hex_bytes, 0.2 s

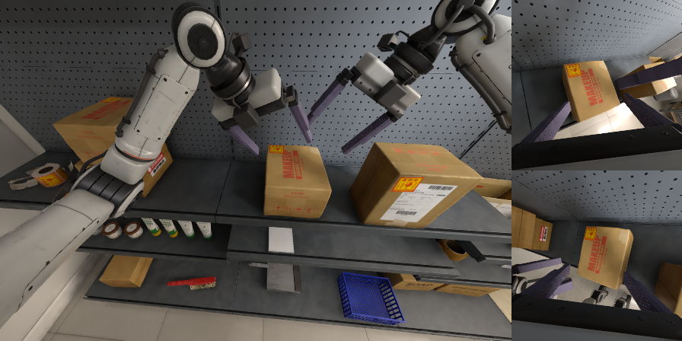R 178 217 375, -47 87 14, 88 48 -2, 128. L 58 224 357, 51 81 30, 86 -44 -26, 128. Base. Head 5 41. Camera 1370, 0 66 75, 100 0 0

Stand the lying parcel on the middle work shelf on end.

8A58E89E080677884800080E7109F77FF7777AF000800800800800800
